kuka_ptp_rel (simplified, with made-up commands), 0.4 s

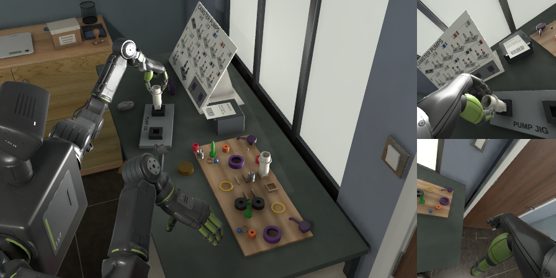R joints 106 19 -76 111 -106 103 -92, 426 -2 281, 0 0 -100, 100 0 0, 96, tips 15 -12 123, 21 106 124, 4 106 125, -13 107 122, -28 104 102. L joints -23 53 88 82 48 -96 -20, 147 762 137, -1 0 -100, -77 -64 1, 27, tips 15 -25 124, 24 -67 125, 6 -68 125, -10 -43 56, -22 -42 51. Torso joints 421. Base. Camera 565 -705 1183, -11 75 -65, 99 15 0

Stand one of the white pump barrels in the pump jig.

L: PTP_REL {A1 0.19, A2 -0.36, A3 -1.18, A4 -0.95, A5 -0.09, A6 1.04, A7 -0.56}
L: GRIP(12.0)
